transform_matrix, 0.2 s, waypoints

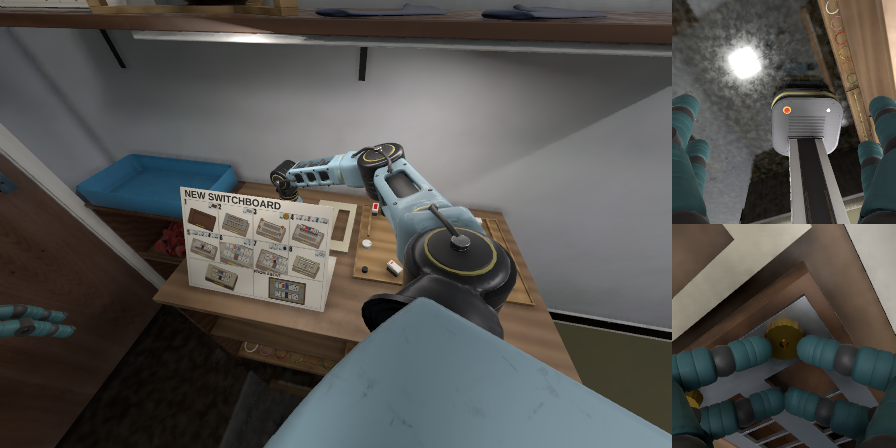R 551 -430 44, 8 -2 -100, 20 98 0, 13, tips 18 -14 107, 19 15 107, -19 7 104, -19 -6 104. L 522 143 271, 0 0 -100, 0 -100 0, 112, tips 19 66 131, 19 -66 131, -19 -66 131, -19 66 131. Base. Head -54 46. Camera 99 -65 626, 41 -57 -72, -81 -58 0
right matrix: -0.976 0.202 0.081 0.551 0.201 0.979 -0.019 -0.430 -0.084 -0.003 -0.996 0.044; gripper: 0.013; thumb: 0.018 -0.014 0.107; index: 0.019 0.015 0.107; middle: -0.019 0.007 0.104; ring: -0.019 -0.006 0.104
left matrix: 1.000 0.000 -0.001 0.522 0.000 -1.000 0.000 0.143 -0.001 0.000 -1.000 0.271; gripper: 0.112; thumb: 0.019 0.066 0.131; index: 0.019 -0.066 0.131; middle: -0.019 -0.066 0.131; ring: -0.019 0.066 0.131
base: 0.000 0.000 0.000
head: -0.949 0.799

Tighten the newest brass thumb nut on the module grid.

right matrix: -0.975 0.203 0.086 0.551 0.202 0.979 -0.019 -0.430 -0.088 -0.001 -0.996 0.039; gripper: 0.000; thumb: 0.018 -0.010 0.106; index: 0.019 0.009 0.104; middle: -0.019 0.005 0.103; ring: -0.019 -0.004 0.103
left matrix: 1.000 0.000 -0.002 0.523 0.000 -1.000 0.002 0.142 -0.002 -0.002 -1.000 0.271
head: -0.946 0.799
